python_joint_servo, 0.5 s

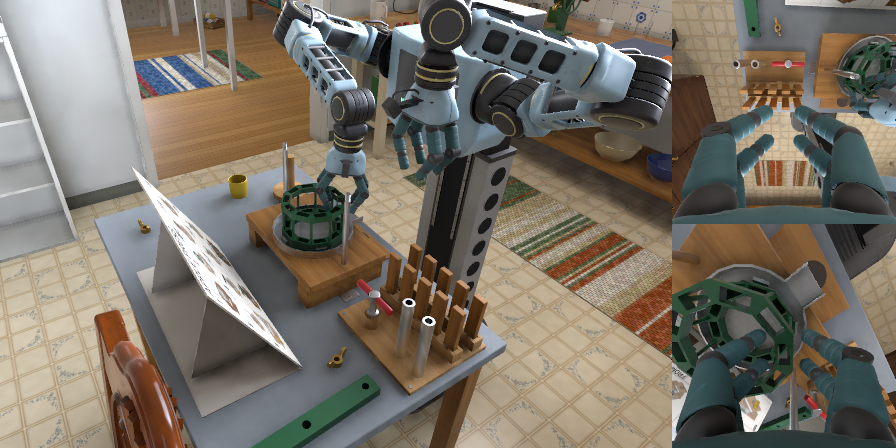R joints 110 1 -107 93 -73 75 123, 392 73 155, 5 -3 -100, -81 59 -6, 36, tips 19 -26 131, 19 26 131, -19 26 131, -19 -26 131. L joints 151 61 -124 105 -59 104 -50, 400 301 361, 0 0 -100, 1 -100 0, 22, tips 19 19 131, 19 -19 131, -19 -19 131, -19 19 131. Torso joints 629. Base. Camera 908 786 734, -47 -66 -59, -83 56 4
right.servo_j([1.920, 0.015, -1.865, 1.621, -1.281, 1.308, 2.146])
right.gripper.move(0.036)
right.move_thumb(0.019, -0.026, 0.131)
right.move_index(0.019, 0.026, 0.131)
right.move_middle(-0.019, 0.026, 0.131)
right.move_ring(-0.019, -0.026, 0.131)
left.servo_j([2.639, 1.073, -2.158, 1.837, -1.026, 1.823, -0.875])
left.gripper.move(0.022)
left.move_thumb(0.019, 0.019, 0.131)
left.move_index(0.019, -0.019, 0.131)
left.move_middle(-0.019, -0.019, 0.131)
left.move_ring(-0.019, 0.019, 0.131)
torso.move(0.629)
base.move(0.000, 0.000, 0.000)

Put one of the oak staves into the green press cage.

right.servo_j([2.040, 0.242, -1.771, 1.696, -1.178, 1.454, 2.013])
right.gripper.move(0.037)
left.servo_j([2.498, 1.142, -2.203, 2.103, -1.154, 1.602, 0.040])
left.move_ring(-0.019, 0.020, 0.131)
